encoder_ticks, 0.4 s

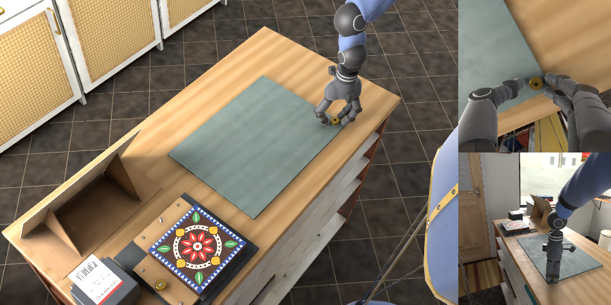R joints 81 81 -120 129 -58 -25 -83, 393 -478 30, 1 0 -100, -83 -56 0, 36, tips 0 -30 177, 15 28 178, -15 28 178. Torso joints 876. Base. Camera 396 609 1189, 18 -58 -79, -95 -31 1
2965,2972,678,3516,1389,1758,1100,36,0,-30,177,15,28,178,-15,28,178,876,0,0,2048

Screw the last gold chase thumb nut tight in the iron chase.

2964,2973,678,3516,1391,1757,1099,11,0,-17,177,15,15,178,-15,16,178,876,0,0,2048
